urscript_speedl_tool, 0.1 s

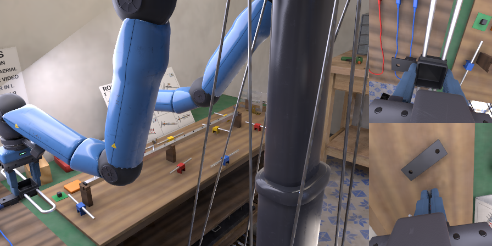R -232 610 1186, 0 100 0, -71 0 70, 7. L -451 498 805, -5 100 2, 69 2 72, 49. Base. Camera 666, -2 38 92, 100 4 0

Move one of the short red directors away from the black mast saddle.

speedl(in_tool([-0.001, 0.002, 0.007, 0.00, 0.00, 0.00]), a=5) # right
rq_move(255) # right
speedl(in_tool([0.000, 0.000, 0.000, 0.00, 0.00, 0.00]), a=5) # left
rq_move(147) # left
set_base([0.000, 0.000, 0.00])
